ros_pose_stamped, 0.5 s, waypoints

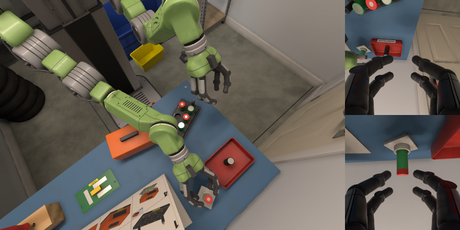R 833 -10 93, 86 -5 -50, 5 100 0, 39, tips 18 -28 147, 18 28 147, -18 28 147, -18 -27 147. L 622 198 220, 58 7 -81, -11 99 1, 33, tips 19 24 146, 18 -25 146, -18 -25 146, -18 25 147. Base. Camera 754 -31 675, -32 17 -93, 61 79 -7
right_pose: {position: {x: 0.8335, y: -0.0097, z: 0.0931}, orientation: {x: 0.023, y: 0.866, z: -0.013, w: 0.500}}
right_gripper: {position: 0.0395}
right_thumb: {thumb_x: 0.0184, thumb_y: -0.0278, thumb_z: 0.1469}
right_index: {index_x: 0.0184, index_y: 0.0276, index_z: 0.1468}
right_middle: {middle_x: -0.0184, middle_y: 0.0277, middle_z: 0.1467}
right_ring: {ring_x: -0.0184, ring_y: -0.0275, ring_z: 0.1468}
left_pose: {position: {x: 0.6220, y: 0.1980, z: 0.2201}, orientation: {x: -0.049, y: 0.951, z: 0.020, w: 0.305}}
left_gripper: {position: 0.0332}
left_thumb: {thumb_x: 0.0186, thumb_y: 0.0244, thumb_z: 0.1464}
left_index: {index_x: 0.0184, index_y: -0.0248, index_z: 0.1462}
left_middle: {middle_x: -0.0184, middle_y: -0.0252, middle_z: 0.1464}
left_ring: {ring_x: -0.0184, ring_y: 0.0250, ring_z: 0.1466}
base: {forward: 0.0000, left: 0.0000, turn_left: 0.000}

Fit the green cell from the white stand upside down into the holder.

right_pose: {position: {x: 0.8620, y: -0.0100, z: 0.0713}, orientation: {x: 0.023, y: 0.866, z: -0.013, w: 0.499}}
right_gripper: {position: 0.0063}
right_thumb: {thumb_x: 0.0184, thumb_y: -0.0143, thumb_z: 0.1469}
right_index: {index_x: 0.0184, index_y: 0.0128, index_z: 0.1468}
right_middle: {middle_x: -0.0184, middle_y: 0.0129, middle_z: 0.1468}
right_ring: {ring_x: -0.0184, ring_y: -0.0127, ring_z: 0.1469}
left_pose: {position: {x: 0.6228, y: 0.1978, z: 0.2190}, orientation: {x: -0.050, y: 0.950, z: 0.017, w: 0.307}}
left_gripper: {position: 0.0334}
left_thumb: {thumb_x: 0.0186, thumb_y: 0.0238, thumb_z: 0.1464}
left_index: {index_x: 0.0184, index_y: -0.0249, index_z: 0.1462}
left_middle: {middle_x: -0.0184, middle_y: -0.0256, middle_z: 0.1464}
left_ring: {ring_x: -0.0184, ring_y: 0.0258, ring_z: 0.1466}
base: {forward: 0.0000, left: 0.0001, turn_left: 0.000}
